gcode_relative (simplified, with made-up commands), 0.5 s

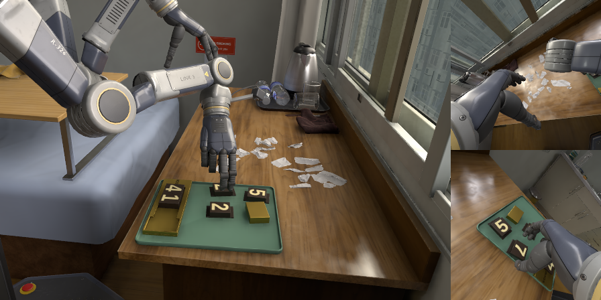R 512 -88 43, 0 0 -100, -2 -100 0, 60, tips 15 9 124, 24 84 126, 6 84 125, -10 40 66, -22 40 59. L 453 143 252, 0 0 -100, -100 0 0, 96, tips 15 12 123, 21 -106 124, 4 -106 125, -13 -107 122, -28 -104 102. Camera 378 -798 439, 17 89 -41, 99 -17 5

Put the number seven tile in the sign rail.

T1 G91 G1 X-1.0 Y0.7 Z-20.7 A0.0 B0.0 C-0.5 S46.4
T1 M100 (thumb) 0.0 7.1 0.0
T1 M100 (index) 0.0 -7.7 0.0
T1 M100 (middle) 0.0 -8.6 0.0
